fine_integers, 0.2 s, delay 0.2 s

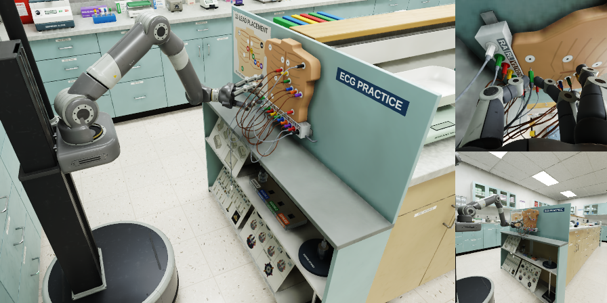R 789 62 930, 86 -51 -4, -8 -21 97, 5, tips 0 -15 175, 30 95 176, 0 14 178, -30 98 175. Base. Camera 135 -1157 1580, 32 77 -56, 92 -39 -2
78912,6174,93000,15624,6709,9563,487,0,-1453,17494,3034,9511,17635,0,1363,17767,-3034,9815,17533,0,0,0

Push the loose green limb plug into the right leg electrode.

80485,6024,92988,15623,6788,9623,0,0,1130,16076,3034,9585,17575,0,-2790,15168,-3034,9853,17514,0,0,-1
